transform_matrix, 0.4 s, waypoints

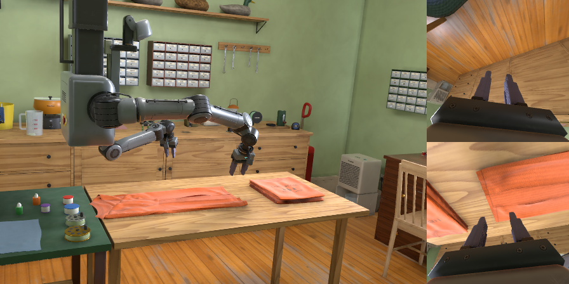R 680 -72 158, 0 43 -90, -100 1 1, 50. L 565 544 97, 27 35 -90, -79 61 0, 31. Base. Camera -272 -1769 692, 42 88 -20, 90 -42 7
right matrix: -0.009 -1.000 -0.003 0.680 -0.903 0.007 0.429 -0.072 -0.429 0.007 -0.903 0.158; gripper: 0.050
left matrix: -0.547 -0.793 0.269 0.565 -0.710 0.610 0.353 0.544 -0.444 0.002 -0.896 0.097; gripper: 0.031
base: 0.000 0.000 0.000

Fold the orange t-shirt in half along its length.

right matrix: 0.005 -1.000 -0.003 0.687 -0.902 -0.006 0.431 -0.074 -0.431 0.001 -0.902 0.159
left matrix: -0.652 -0.559 0.512 0.669 -0.431 0.829 0.356 0.454 -0.624 0.011 -0.782 0.123
